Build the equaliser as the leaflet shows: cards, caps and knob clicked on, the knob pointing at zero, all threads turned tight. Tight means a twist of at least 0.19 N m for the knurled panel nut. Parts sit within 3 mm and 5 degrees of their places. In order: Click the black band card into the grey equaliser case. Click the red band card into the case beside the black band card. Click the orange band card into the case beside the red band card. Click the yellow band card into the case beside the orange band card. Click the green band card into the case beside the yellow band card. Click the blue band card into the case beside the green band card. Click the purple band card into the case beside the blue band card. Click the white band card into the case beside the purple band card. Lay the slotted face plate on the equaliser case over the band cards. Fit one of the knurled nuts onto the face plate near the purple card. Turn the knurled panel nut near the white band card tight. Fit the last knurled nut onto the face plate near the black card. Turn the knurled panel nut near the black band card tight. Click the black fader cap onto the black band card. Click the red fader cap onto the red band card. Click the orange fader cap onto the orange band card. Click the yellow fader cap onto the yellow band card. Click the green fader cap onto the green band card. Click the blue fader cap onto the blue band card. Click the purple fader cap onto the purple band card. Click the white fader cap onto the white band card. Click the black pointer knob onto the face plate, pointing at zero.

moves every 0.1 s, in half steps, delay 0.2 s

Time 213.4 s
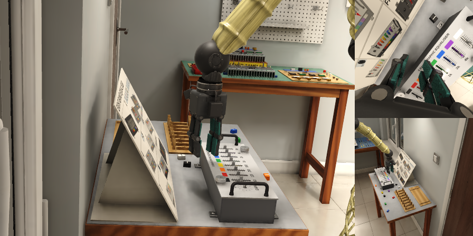C515 R522604551500600500588500547038e600455566

R467514604501400502500
R473520588501412502500
R478528570501430502500
R486536542503458501500
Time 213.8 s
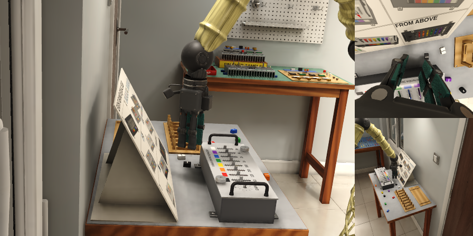C515 R515607574500600499530501595038e580450594

R495538518502480499500
R500524504
hold
hold
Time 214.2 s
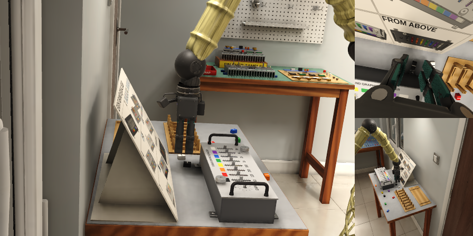C515 R512615582501600500502500600038e570454606

hold
hold
hold
R498514501501504502484
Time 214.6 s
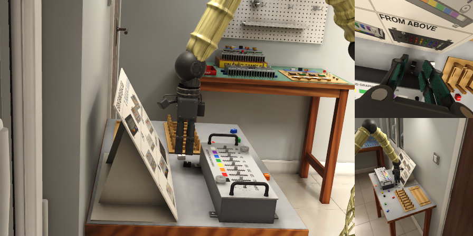C515 R512615582500600500503500600038e569455605

R499530503501508502500
R499538503500506500500
R498538501
R500532500
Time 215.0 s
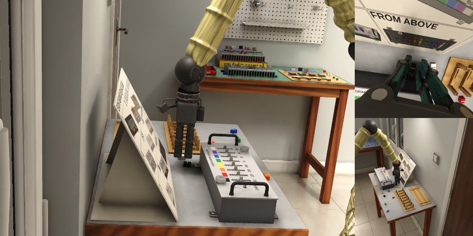C515 R512620582500600500506500600021e568457604

R503524501
R502510499
hold
R502498499500500500478
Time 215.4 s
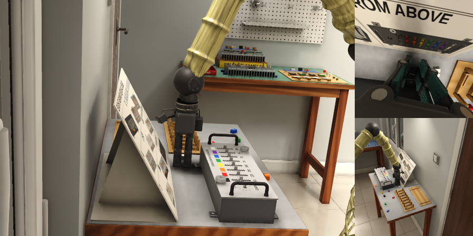C515 R512626582500600500507500600022e564462602

hold
hold
hold
hold
hold
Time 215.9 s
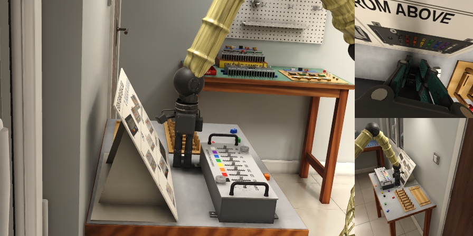C515 R512626582500600500506500600022e564462602

hold
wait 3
R502474499
R505444496
R513416476499498503500
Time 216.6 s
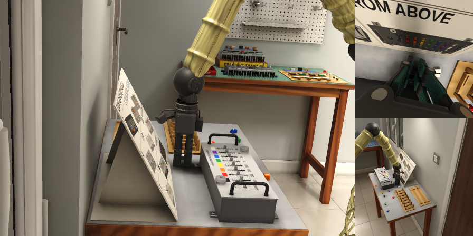C515 R512626582500600500506500600013e564462602

R527408454497496504500
R543426422495496503500
R554456399493494503500
R560478388491492504500e542482467
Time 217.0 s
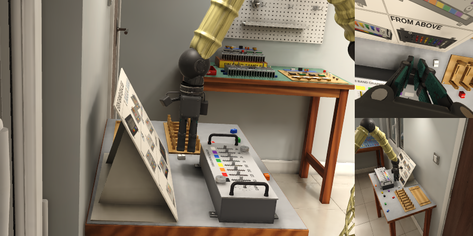C515 R514610577498600499505501600013e574451603

R562488387489492505500
R564488386489492505500
R562488387489492505500
R558490393491492504500
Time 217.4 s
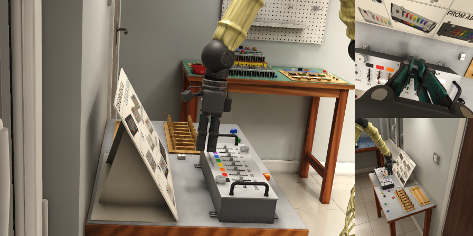C515 R527604554495600493500507600013e585446595

R551494407490492502500
R536504435
R519512465496498500500
R507510486
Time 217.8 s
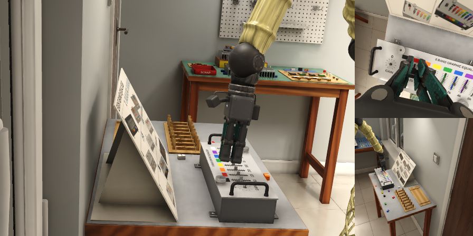C515 R540602531492599486493514599013e594445585

hold
hold
R501508502
R501516502500498500500
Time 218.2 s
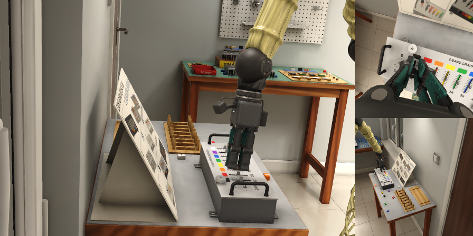C515 R543604526493598484493516599013e594447583

R500518500
R500516500
R500512500
R502506499
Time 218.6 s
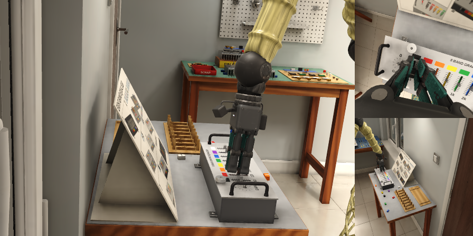C515 R543607526493598484492516598013e592448582

R501504497501500502500
R501506493
R500506491
R499506489
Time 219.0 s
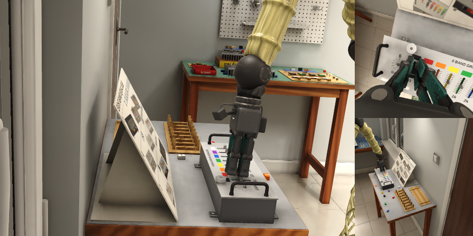C515 R543608526493598484492516598013e591449581

R495506494504500498500
R489508496507500497500
R492512497519502493500
R499512498526502490500
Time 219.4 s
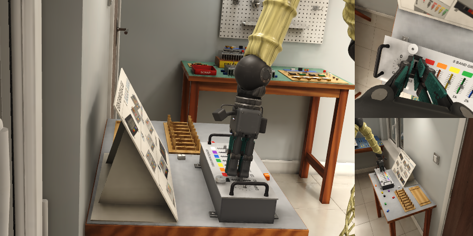C515 R543608525493599486491514599013e592450579

R501508497519500493500
hold
hold
R501504502
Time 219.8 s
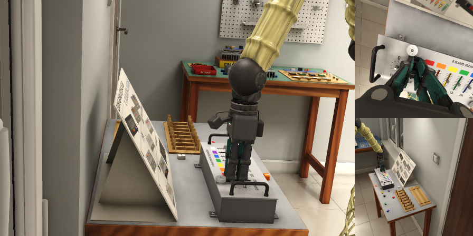C515 R542610524500600500492500600013e596455570

hold
hold
R500512500
R500520500
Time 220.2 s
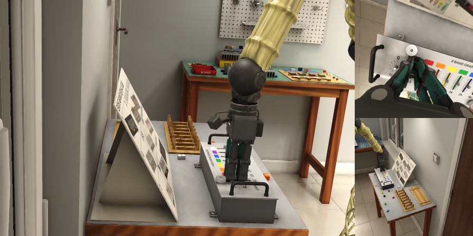C515 R542610524500600500492500600013e596455570

R501528497
R501534497
R500534500
R500534500
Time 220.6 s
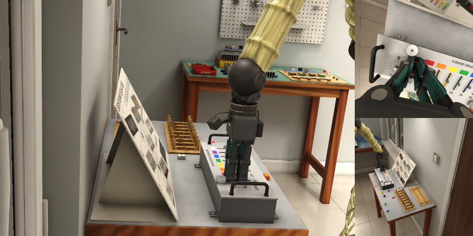C515 R542610524500600500492500600013e595455570

hold
hold
R500522500
R500512500
R500502500
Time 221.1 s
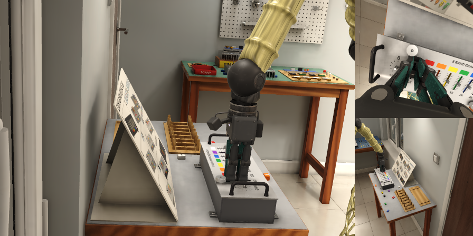C515 R542610524500600500492500600013e595456570

R502496499
R502494499
hold
hold
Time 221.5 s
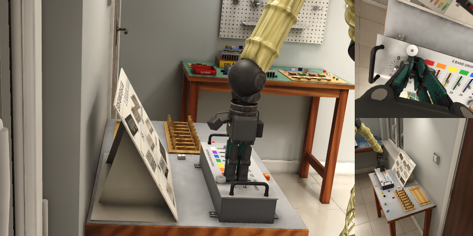C515 R542610524500600500492500600013e597455570

R500494500500500500510
R500494500500500500507
hold
hold
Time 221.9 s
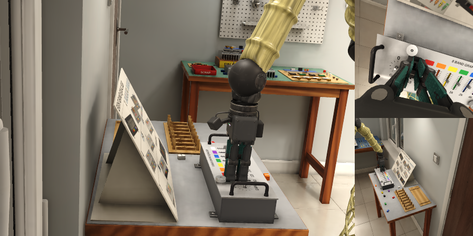C515 R542610524500600500492500600017e597455569

R502502499
hold
hold
hold
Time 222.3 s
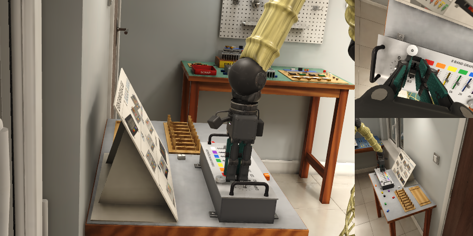C515 R542609524500600500492500600020e597454570

R500476504
R499454516500498500518
R499448545
R498456576500496500500
R495474602500494500500
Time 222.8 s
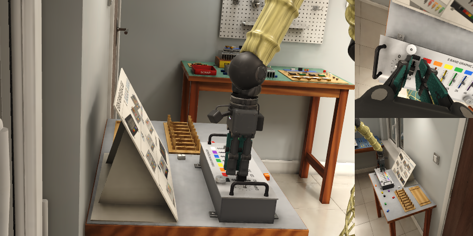C515 R542604526499600500492500600022e599451572

R495488617500494500500
R493492622502492499500
R496492623502492499500
R496494623502492499500
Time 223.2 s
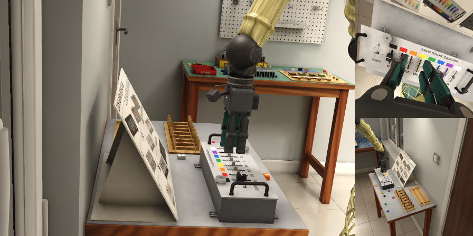C515 R541598547499600499488500599038e597441587

R494494624502492499500
R493492625500494500500
R494492624500494500500
R494492624503492501500e489482585
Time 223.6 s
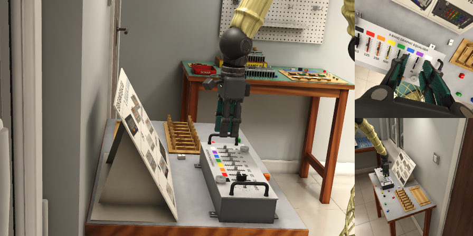C515 R539596574500600500482500598038e592435606

R493492622503492501500e493486585
R493494622503494501500e497488583
R494498624503494501500e498492580
R493514616503492501500
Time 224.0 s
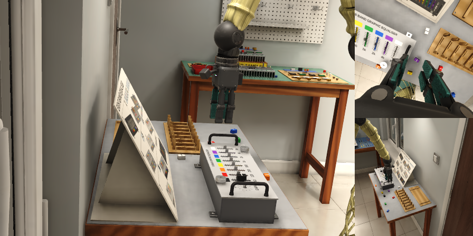C515 R538595601500600499476501597038e589431627

R495536602502494499500
R495568569502496499500
R495588542
R496578520
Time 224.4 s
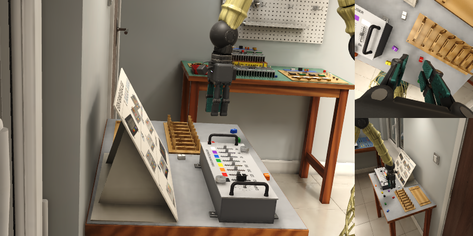C515 R537598626500600499472501596038e586432645

R499554507
R503526501
hold
hold
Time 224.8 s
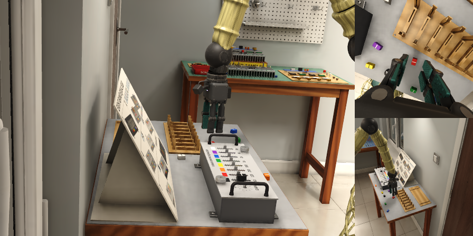C515 R536615632500600500471500596038e572443644

hold
hold
hold
hold
R501500497
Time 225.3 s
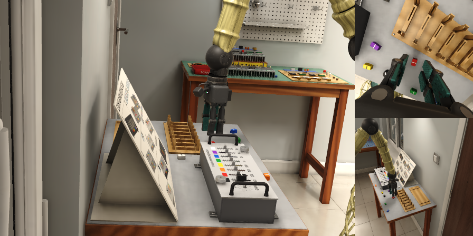C515 R536615632500600500471500596038e572444643

hold
hold
hold
R501516502500498500484
R502532504500496500500
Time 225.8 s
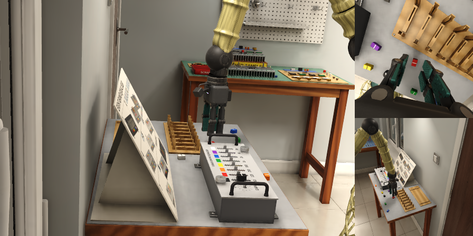C515 R536616632500600500471500596038e571444643

R499538503
R500536500
R502528499
R503520501
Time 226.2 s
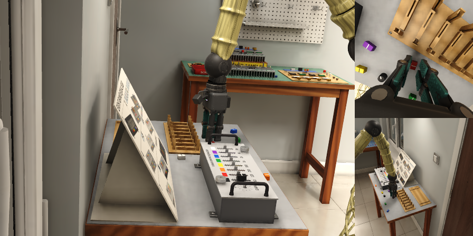C515 R536622632500600500469500595022e567448642

R500510500
R500504500
hold
hold
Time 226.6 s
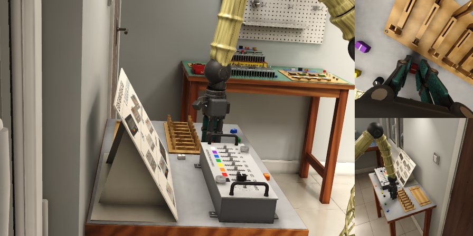C515 R536626632500600500469500595022e563452641

R502498499500500500478
hold
hold
hold
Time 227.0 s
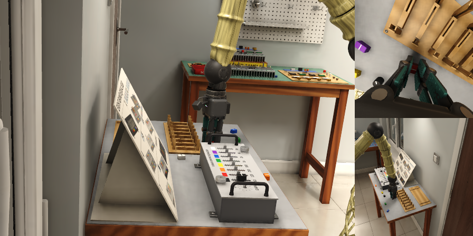C515 R536626632500600500469500595013e563452641

hold
hold
R500476500
R500448500
R502416499
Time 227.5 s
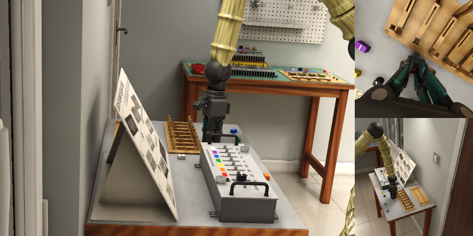C515 R536626632500600500469500595013e563452641

R503396496
R503390483
R504400467500502500500
R507430435498504501500
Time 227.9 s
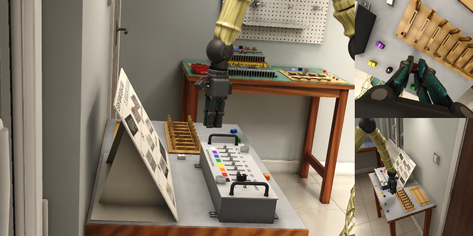C515 R536607632500600499469500595013e576440645

R508460408496506500500e531480468
R509490392494508501500e507498455
R509508383492508502500e494508441
R512514380492508502500e489514434
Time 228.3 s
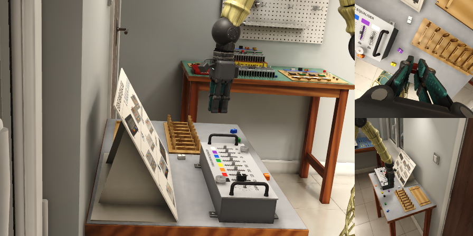C515 R538594616499600498473502596013e589430641

R514514379492510502500e489516434
R514516379492510502500e492518431
R512516380492508502500
R512516380492508502500
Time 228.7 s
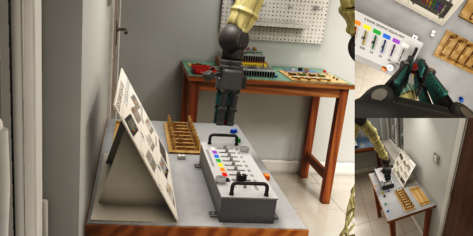C515 R540597590497600493479506598013e589432625

R510514380492508502500
R512514380492508502500
R511516378492508502500
R511516382493508503500
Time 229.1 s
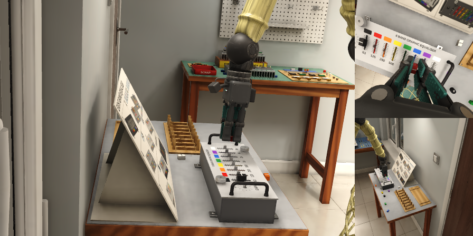C515 R543600564495599489485510598013e589436608

R512514393493508503500
R510510418495506503500
R505508445494504501500
R502504471496502500500
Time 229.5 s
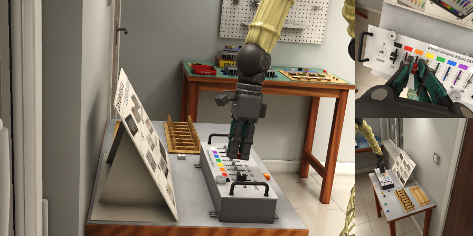C515 R545603539493599486491514599013e592442591

hold
hold
hold
R499508503
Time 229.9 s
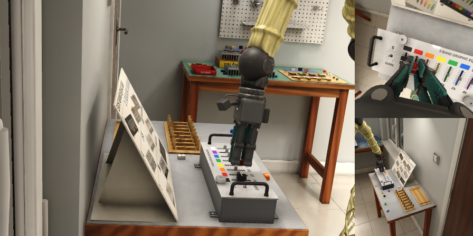C515 R545604534493598484492516598013e593444587

R499516503
R499520503
R501516502
R502510499
